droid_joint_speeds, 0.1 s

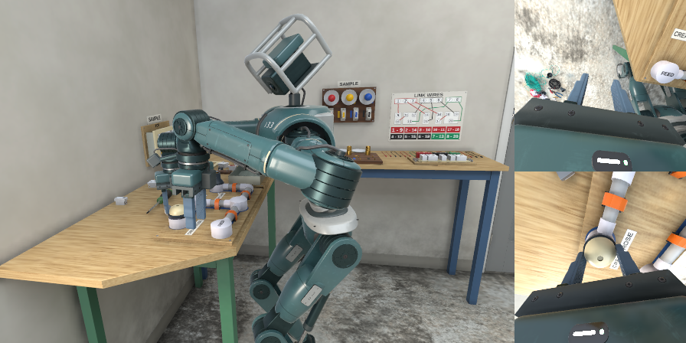R joints 93 -4 -91 77 -87 90 -24, 424 108 922, 0 0 -100, -97 -26 0, 54. L joints 89 90 -69 124 -80 103 -163, 325 385 1001, 5 -2 -100, -31 -95 0, 42. Torso joints 341. Base. Camera 220 1024 1277, -5 -96 -26, -100 7 -4

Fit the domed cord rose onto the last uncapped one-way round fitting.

[-0.05, -0.02, -0.04, -0.03, -0.04, -0.05, -0.01, 0.60, 0.00, 0.00, 0.00, 0.00, 0.00, 0.00, 0.00, 0.61, 0.000, 0.000, 0.000, 0.00]
